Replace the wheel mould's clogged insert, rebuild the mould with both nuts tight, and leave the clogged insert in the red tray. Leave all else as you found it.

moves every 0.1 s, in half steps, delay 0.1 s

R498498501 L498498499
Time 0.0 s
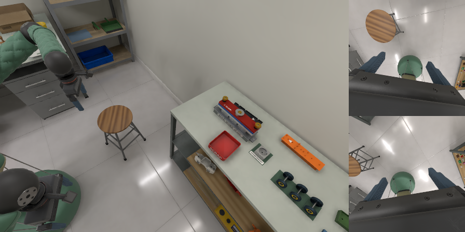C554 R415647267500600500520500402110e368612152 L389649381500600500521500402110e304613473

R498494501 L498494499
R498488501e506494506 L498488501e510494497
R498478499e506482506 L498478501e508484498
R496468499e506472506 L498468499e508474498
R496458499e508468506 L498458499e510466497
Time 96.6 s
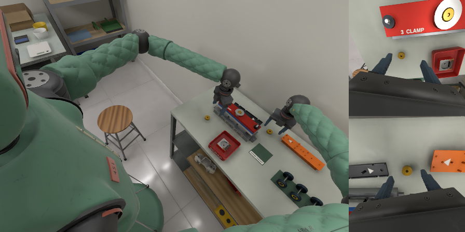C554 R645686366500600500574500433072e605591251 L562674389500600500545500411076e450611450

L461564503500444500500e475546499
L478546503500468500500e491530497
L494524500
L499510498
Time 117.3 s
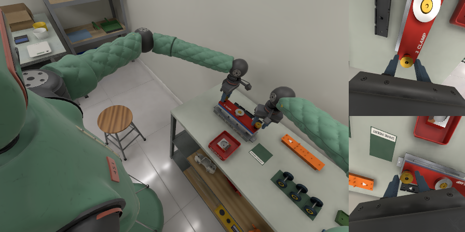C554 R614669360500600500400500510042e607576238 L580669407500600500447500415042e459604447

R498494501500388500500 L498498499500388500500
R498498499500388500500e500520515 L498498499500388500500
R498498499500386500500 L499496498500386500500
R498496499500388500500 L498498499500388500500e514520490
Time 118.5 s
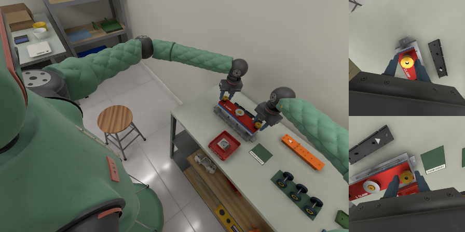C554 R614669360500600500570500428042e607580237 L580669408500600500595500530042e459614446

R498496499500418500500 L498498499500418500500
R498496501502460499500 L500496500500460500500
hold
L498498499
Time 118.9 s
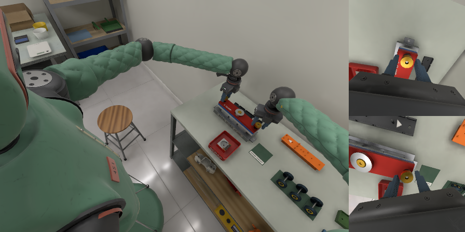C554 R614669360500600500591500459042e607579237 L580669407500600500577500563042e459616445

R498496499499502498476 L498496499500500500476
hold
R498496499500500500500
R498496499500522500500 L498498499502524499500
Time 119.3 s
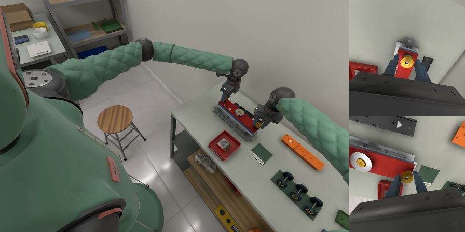C554 R614669360500600500591500458031e607579237 L580669407500600500577500563031e459616445

R498496499500558500500 L498498499502560499500e511492497
R498498499500590500500 L498498499500590500500
R498498499500604500500e500506519 L498498499500604500500e511490497
R498498499500610500500 L498498499500610500500
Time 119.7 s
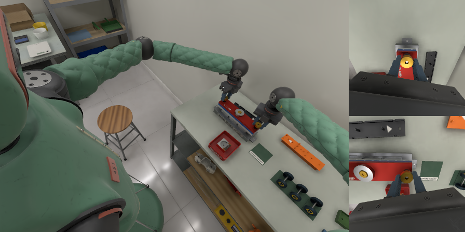C554 R614669360500600500555500416031e607579237 L580669407500600500599500512031e459613446

R498498499500612500500 L498498499500612500500e511488497
R499498498500612500500 L498498499500612500500
R499498498500612500500e499504517 L498498499500612500500e511490497
R499498498500614500500 L498498499500614500500
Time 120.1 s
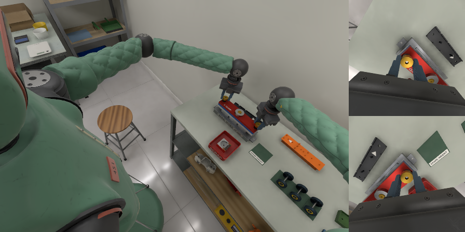C554 R614669360500600500477500403031e607578238 L580669407500600500577500437031e459610446

R499498496500612500500 L498498499500612500500e510490497
R499498496500612500500e499504517 L498498499500612500500
R499498496500612500500 L498498499500612500500
R499498496500612500500 L498498499500612500500
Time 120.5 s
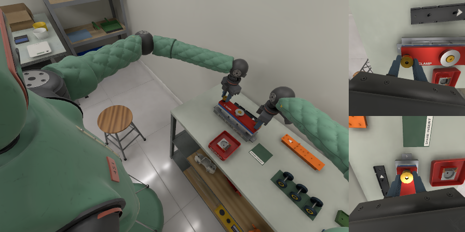C554 R614669360500600500420500441031e607577239 L580669407500600500518500402031e459606447

R497498497500612500500e499504517 L498498499500612500500e515498493
R497498497500612500500 L498498499500610500500
R496498495499614498500 L498498499500614500500e515496493
R496498495499612498500 L498498499500612500500
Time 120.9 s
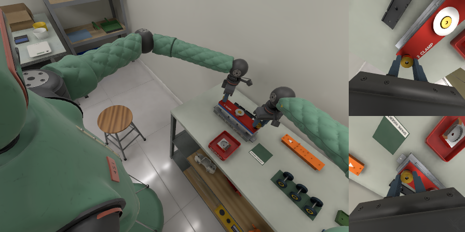C554 R614669361500600500402500517031e607575239 L580669407500600500441500419031e459604447

R496498495500614500500e501502516 L498498499500614500500e515492495
R496498495500612500500 L498498499500612500500
R497498497498612501500 L498500499500612500500
R495498497498612501500e498504521 L498500499500614500500e515498493
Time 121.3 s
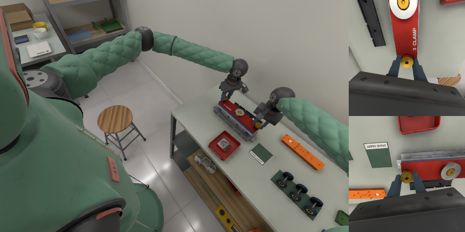C554 R614669360501600501445500584031e607574239 L580669407500600500401500487031e460602447

R495498497500610500500 L498500499500612500500
R495498497500612500500 L498500499500612500500
R495498497501612502500e498500520 L498500499502612499500e514502492
R495498497501612502500 L498500499502610499500
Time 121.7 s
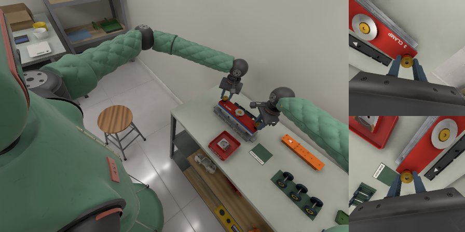C554 R614669360501600500532500595030e606572240 L580669407500600500430500571031e460600448

R495498497500610500500 L498500499500610500500e513496494
R495498497500598500500 L498500499500598500500
R495498497500566500500 L498498499500568500500
R496498499500536500500 L498498499500536500500
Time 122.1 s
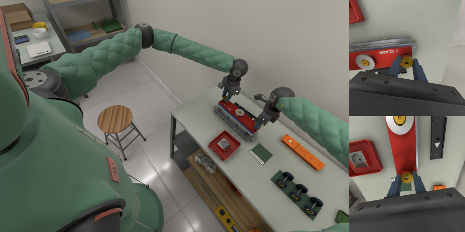C554 R614669360501600500584500555030e606570240 L580669407500600500488500599031e460598448

hold
hold
L498498499500500500500
hold
hold
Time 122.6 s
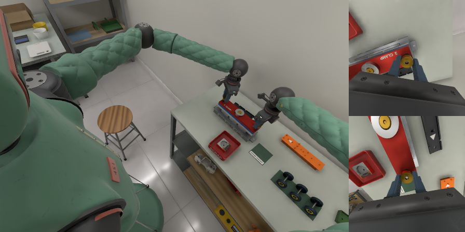C554 R614669360501600500587500549030e606570240 L580669407500600500495500600031e460598448

R496498499500498500512 L498498499500498500511
R496498499500492500500 L498498499500490500500
R496498499500454500500e500514515 L498498499500454500500
R496498499500414500500 L498496499500414500500
R498496499500390500500 L498496501500392500500e512514492
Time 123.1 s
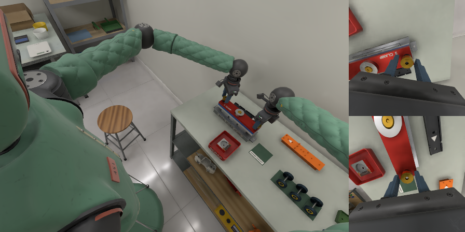C554 R614669360500600500575500566042e606571240 L580670407500600500474500597042e460599448

R499498498500386500500 L498498499500388500500
R499496498500388500500e501520516 L499496498500388500500
R498498499500390500500 L498498499500390500500
R496496501500388500500 L498496501500388500500e514514492
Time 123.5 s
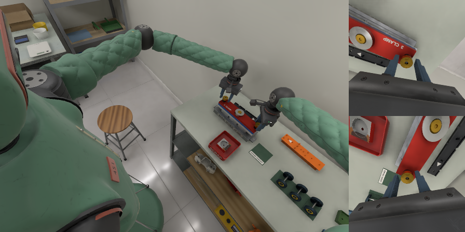C554 R614669360500600500505500600042e606573239 L580670407500600500413500549042e460601448

R498496499500386500500 L498496499500386500500
R498496499500388500500e500516515 L499496498500388500500e514512492
R498498499500388500500 L498498499500388500500
R498498499500388500500 L498496501500388500500
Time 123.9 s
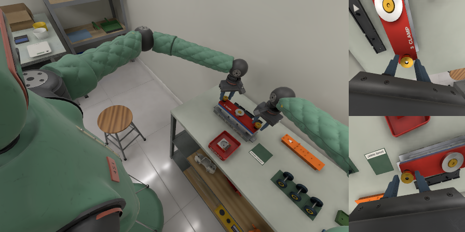C554 R614669360500600500431500572042e607574239 L580669407500600500405500470042e460603447

R499498498500386500500 L498498499500386500500e512516492
R498496501500386500500e500516513 L498498499500386500500
R498496501500386500500 L498496499500388500500
R498496499500388500500 L498496499500388500500
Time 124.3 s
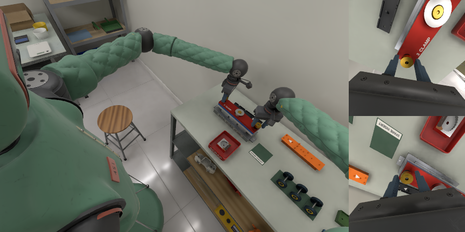C554 R614669360500600500401500489042e607576239 L580669407500600500466500406042e459605447

R498498499500390500500e500516513 L498498499500388500500
R498496499500386500500 L499496498500386500500
R498496499500388500500 L498498499500390500500e514520490
R499498498500390500500 L498498499500390500500
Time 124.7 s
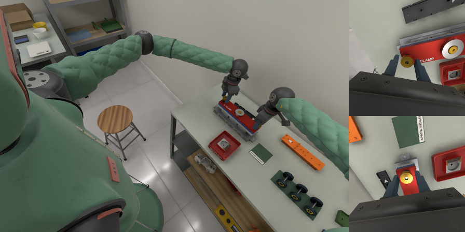C554 R614669360500600500431500427042e607577238 L580669407500600500534500406042e459608447

R499498498500388500500 L498496501500386500500e512518490
R498498499500388500500 L498498499500388500500
R498496499500386500500e498512515 L498496499499386498500e512520490
R498496499500390500500 L498498499499390498500
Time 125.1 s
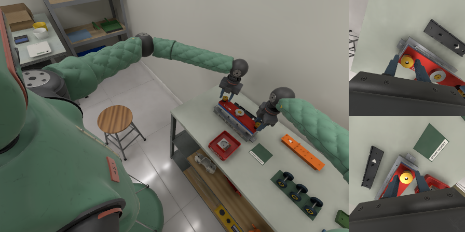C554 R614669360500600500506500400042e607579238 L580669407500600500592500461042e459611446

R498496501500390500500 L498496501500390500500e512520490
R498498501500386500500 L498498499500386500500
R500496500500388500500e499512517 L499498498500388500500e510518491
R499496498500416500500 L498498499500416500500
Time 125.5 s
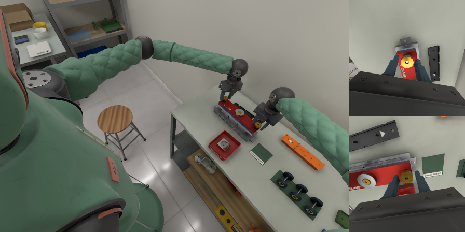C554 R614669360500600500576500435042e607580237 L580669407500600500592500539042e459615446

R498496499500458500500 L498494501500458500500
hold
hold
R498496499500500500476 L499498498500500500476
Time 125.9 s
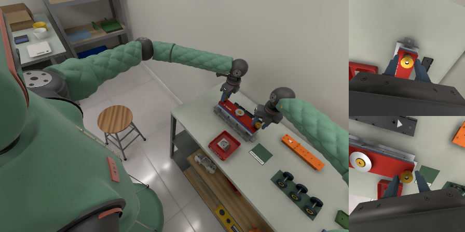C554 R614669360500600500591500459042e607580237 L580669407500600500577500563042e459615446

hold
R498498499499506498500 L498498499502506499500
R498498501499538498500 L498496499502538499500
R498498501500572500500 L498498499500574500500
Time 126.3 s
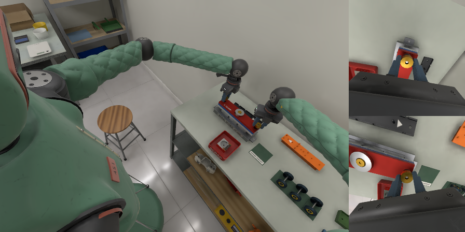C554 R614669360500600500586500449029e607579237 L580669407500600500584500555031e459615446

R498498499500596500500e499506517 L498498499500598500500e511490497
R498498499500608500500 L498498499500608500500
R498498499500612500500 L498498499500612500500
R499498498500612500500e499506517 L498498499500612500500e511490497
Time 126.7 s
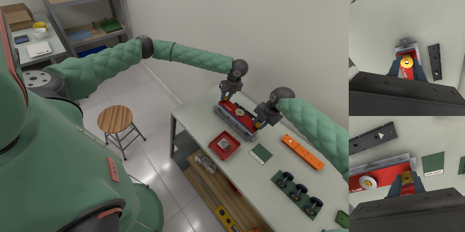C554 R614669360500600500540500408029e607579238 L580669407500600500600500494031e459612446

R499498498499614498500 L498498499500612500500
R499498498499612498500 L498498499500610500500
R499498498499614498500e499504517 L498498499500614500500e510490497
R499498496499614498500 L498498499500614500500
